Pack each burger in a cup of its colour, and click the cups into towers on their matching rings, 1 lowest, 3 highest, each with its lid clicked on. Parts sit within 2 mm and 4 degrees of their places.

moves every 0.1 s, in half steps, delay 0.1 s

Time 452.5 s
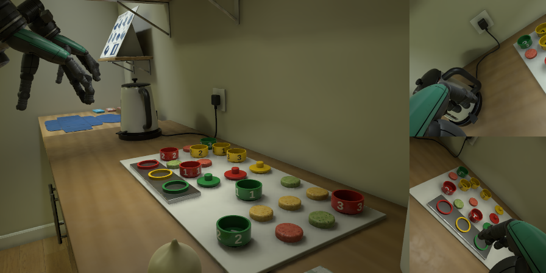C514 R423515398500600500577500564096t515488623i521606624m504606625r487607622l472604602e357486314 L399509491499600500423500437096t515512623i521394624m504394625r487393622l472396602e312488520

hold
B500497504
B501488513
B502476525
L505500495 B504465537
B505456548
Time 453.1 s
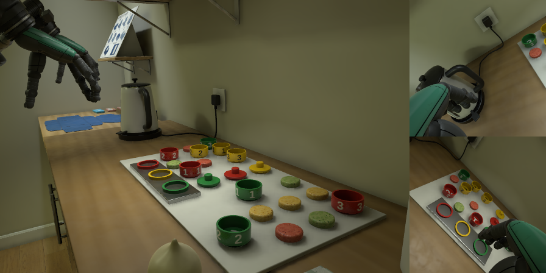C514 R427515400500600500574500567096t515488623i521606624m504606625r487607622l472604602e364486313 L398509492500600500426500433096t515512623i521394624m504394625r487393622l472396602e311488517

B506449555
B506446558
B507447558
B507450556
B506455549
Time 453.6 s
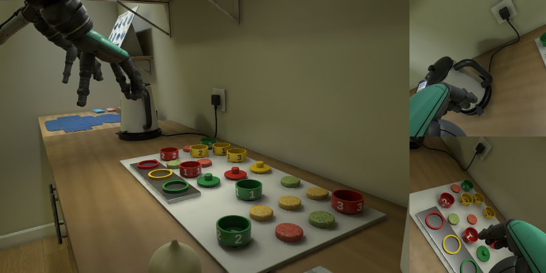C514 R448515408500600501559500580096t515488623i521606624m504606625r487607622l472604602e400486311 L402509492499600500440500420096t515512623i521394624m504394625r487393622l472396602e311488501

B504464540
B502474528
B501486516
hold
hold
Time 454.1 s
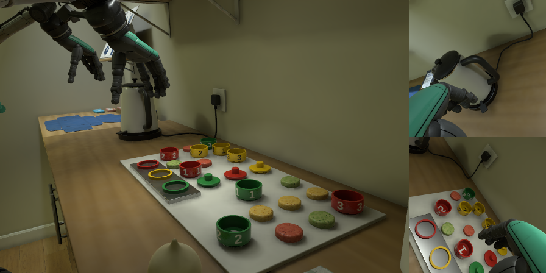C514 R459516414499600500550500586096t515488623i521606624m504606625r487607622l472604602e425486313 L404509493499600500449500414096t515512623i521394624m504394625r487393622l472396602e312488491

hold
hold
hold
hold
hold
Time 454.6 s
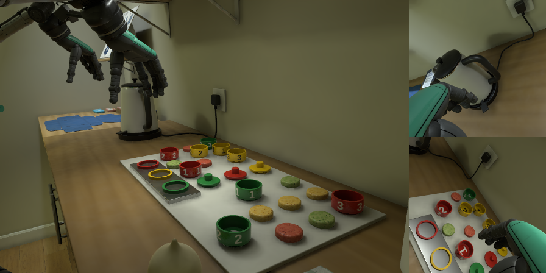C514 R458515415500600500550500586096t515488623i521606624m504606625r487607622l472604602e425486313 L403509493499600500449500414096t515512623i521394624m504394625r487393622l472396602e312488491

hold
hold
Rr500498500
Ri501500500m501500500r500475500l501490505
Ri502500500m502500500r501445484l504460505
